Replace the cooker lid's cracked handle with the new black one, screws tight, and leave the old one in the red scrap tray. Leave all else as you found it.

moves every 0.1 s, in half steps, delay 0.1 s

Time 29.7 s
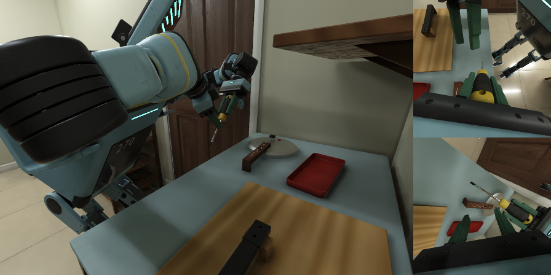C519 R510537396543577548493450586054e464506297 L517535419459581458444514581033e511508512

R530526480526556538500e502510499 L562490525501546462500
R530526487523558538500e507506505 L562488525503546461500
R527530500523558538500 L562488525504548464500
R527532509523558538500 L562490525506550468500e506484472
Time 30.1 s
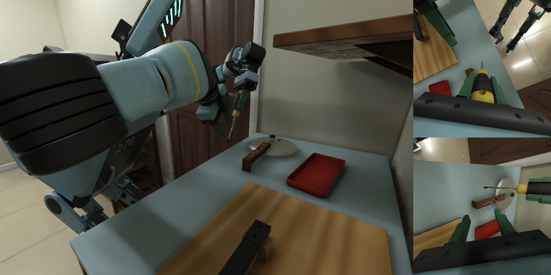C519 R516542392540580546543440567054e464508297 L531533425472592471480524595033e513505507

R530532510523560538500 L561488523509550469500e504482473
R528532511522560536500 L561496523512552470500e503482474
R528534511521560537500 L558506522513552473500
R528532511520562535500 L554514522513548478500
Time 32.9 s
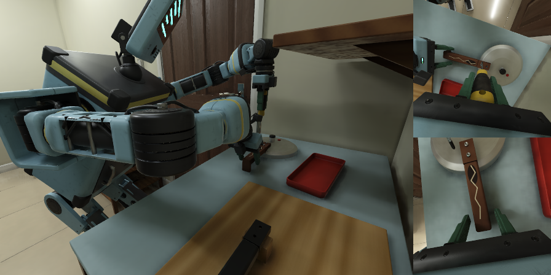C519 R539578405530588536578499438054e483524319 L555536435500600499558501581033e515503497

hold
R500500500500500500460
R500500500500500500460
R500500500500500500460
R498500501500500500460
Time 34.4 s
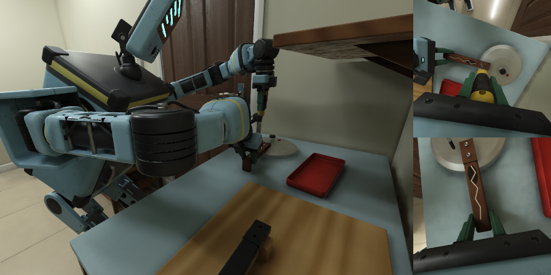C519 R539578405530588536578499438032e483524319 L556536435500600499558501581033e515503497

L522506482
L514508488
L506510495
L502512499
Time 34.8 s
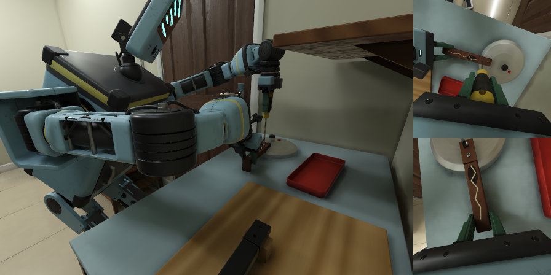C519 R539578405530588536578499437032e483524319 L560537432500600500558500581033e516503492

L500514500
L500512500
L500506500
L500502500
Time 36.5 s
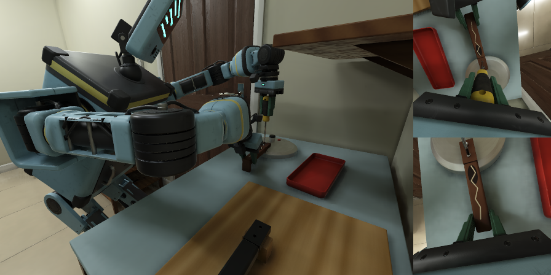C519 R539578405530588536578499437032e483524319 L559541432501600500451500587033e516502493

L500508500502382499500e498492496
L501506502500382500500e497490499
L501506502500382500500
L500506500500382500500e498490496
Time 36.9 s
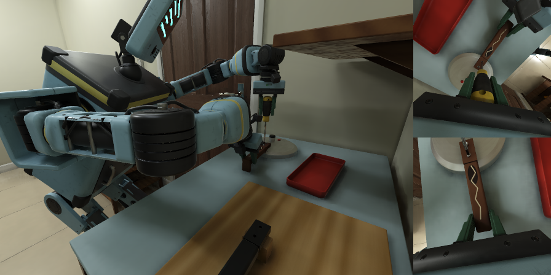C519 R539578405530588536578499437032e483524319 L559541432500600501402500518033e515500493

L500506500502382499500
L500506500502382499500e496490497
L500506500500382500500
L501506502500382500500e495484498
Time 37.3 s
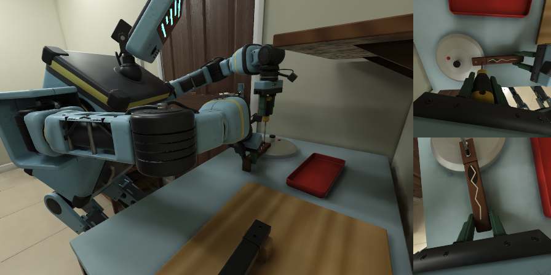C519 R539578405530588536578499437032e483524319 L559541432500600501424501435033e514498492

L500506500500382500500
L500506500502382499500
L500506500502382499500e495488498
L501506502500382500500
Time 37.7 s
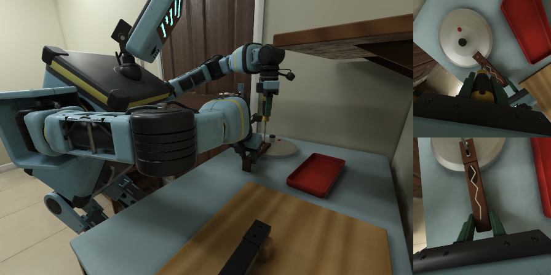C519 R539578405530588536578499437032e483524319 L559541432500600500502500400033e513495492

L501506502500382500500e493484499
L501506502502382499500
L500504500502390499500
L500496500502430499500e493484495
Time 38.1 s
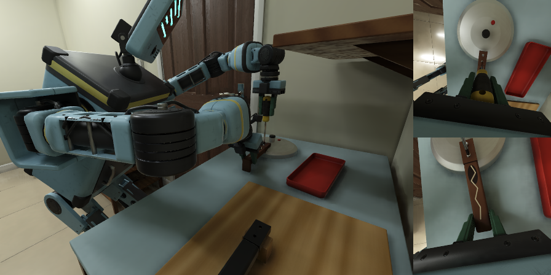C519 R539578405530588536578499437032e483524319 L559541432500600500578500438033e512491492

L500488500500482500500
L500488500500546500500
L500494500501594502500
L500500500501612502500e506514499
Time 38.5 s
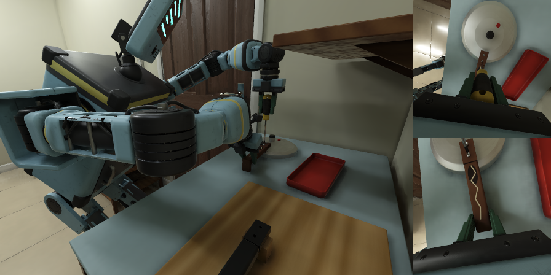C519 R539578405530588536578499438032e483524319 L559539432500600500575500434033e511490492

L500500500500616500500
L500498500500618500500e505512502
L500498500499618503500
L500500500499616503500e506512499
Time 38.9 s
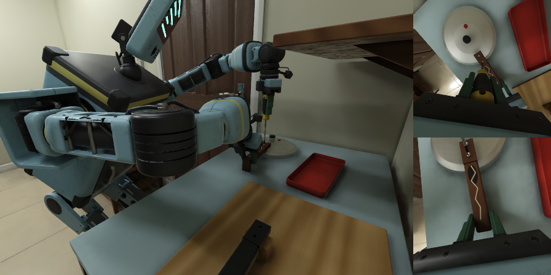C519 R539578405530588536578499438032e483524319 L559539432500600501497501400033e513493492

L500500500500616500500
L500500500500618500500
L500500500501618502500e504512500
L500500500501616502500
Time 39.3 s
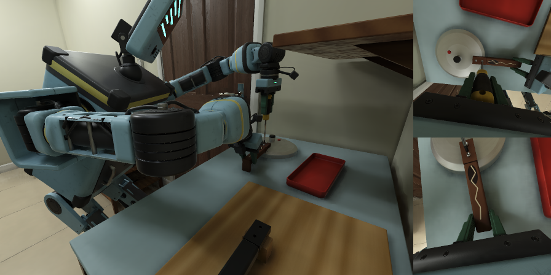C519 R539578405530588536578499438032e483524319 L559539432500600501421500439033e514497492

L500498500501616502500e503510501
L500500500499618503500
L500500500498618501500e504510503
L500500500500616500500
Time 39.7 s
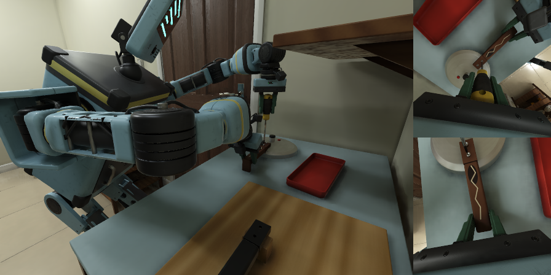C519 R539578405530588536578499438032e483524319 L559539432500600501402499522033e515499492

L500498500500618500500e503508501
L501500497499618503500
L500500500499616503500e503510501
L500500500500618500500
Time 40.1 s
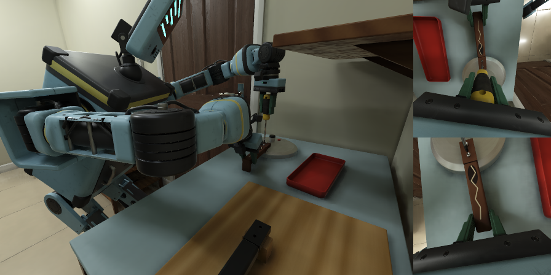C519 R539578405530588536578499438032e483524319 L560539432500600501455499589033e516502492

L500500500500618500500e501504502
L499500498500618500500
L499500498498610501500
L500510500499568503500
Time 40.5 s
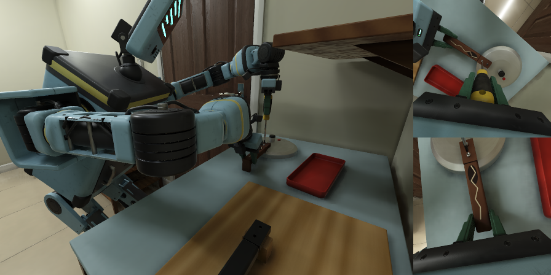C519 R539578405530588536578499438032e483524319 L559539432501600500541499591033e516503493

L501516502
L500512500500504500500
hold
hold
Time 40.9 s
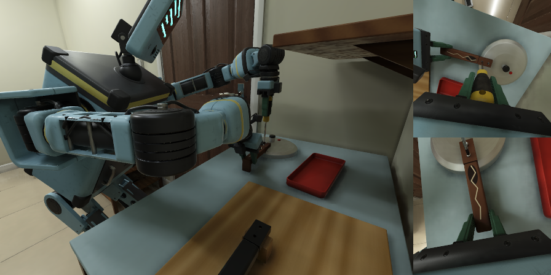C519 R539578405530588536578499438032e483524319 L559541432501600500558500581033e517506493

L500506500500450500500e498492501
L500508500500400500500
L500508500502382499500
L500508500502380499500e497492499
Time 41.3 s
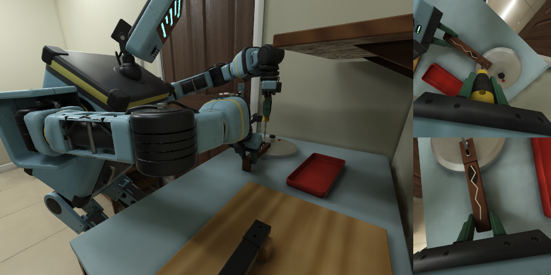C519 R539578405530588536578499438032e483524319 L559541432501600500515500599033e517504493

L501508502500380500500e496490502
L501508502500380500500e496490502
L501508502500380500500e499492498
L500508500502380499500e496490500
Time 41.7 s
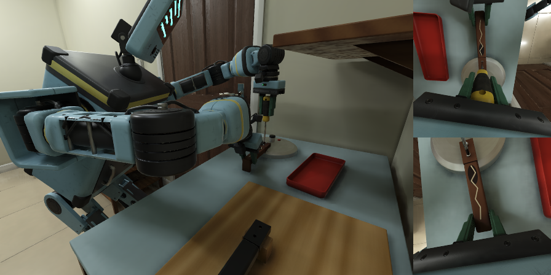C519 R539578405530588536578499438032e483524319 L559541432501600501433500574033e516502493

L500508500502382499500e498492496
L500508500500382500500e499494498
L500508500500380500500e499494498
L500508500500380500500e497490499
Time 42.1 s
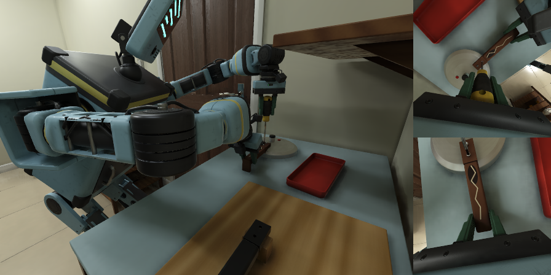C519 R539578405530588536578499438032e483524319 L559541432500600501400500496033e515500493

L500508500500380500500e496486497
L500508500500380500500e498490496
L500508500500380500500e497492499
L500508500500380500500e497490499
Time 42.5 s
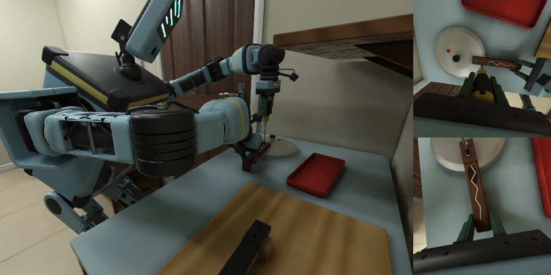C519 R539578405530588536578499438032e483524319 L559541432500600501440500420033e514497492

L500508500500380500500e496488500
L500508500500380500500e496488497
L500508500500380500500e495486498
L500508500500380500500e495486498
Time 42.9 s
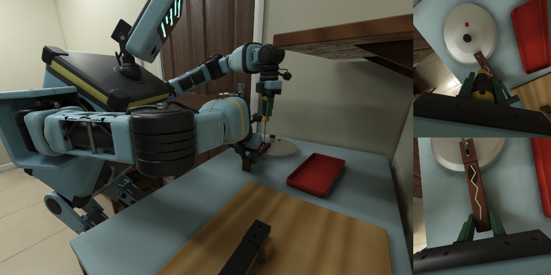C519 R539578405530588536578499438032e483524319 L559541432500600500524500403033e513494492

L500508500502380499500e495488498
L500508500502390499500e496488496
L501500502500430500500e496490497
L501492502500480500500
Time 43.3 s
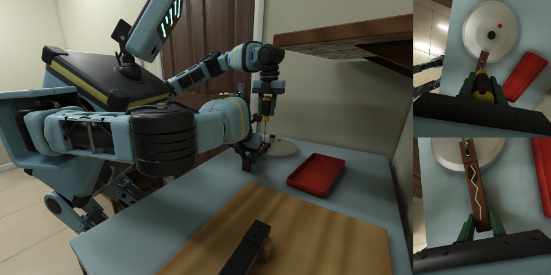C519 R539578405530588536578499438032e483524319 L559541432500600500587500451033e512491492

L501490502500542500500
L500494500501592502500e504512500
L500500500501614502500
L500500500501618502500e506514499
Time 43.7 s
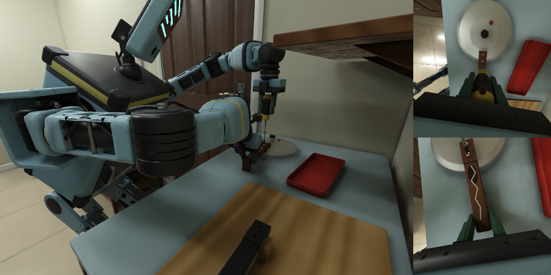C519 R539578405530588536578499438032e483524319 L559539432499600500560501420033e512492492

L500498500499616503500
L500498500498616501500e505512502
L500500500498618501500
L500500500500618500500e506512499
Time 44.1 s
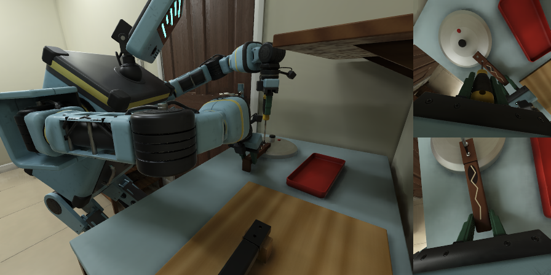C519 R539578405530588536578499438032e483524319 L559539432499600500476500403033e513495492

L500500500501616502500
L500500500501616502500e503510501
L500502500501618502500
L500498500498618501500e504512503
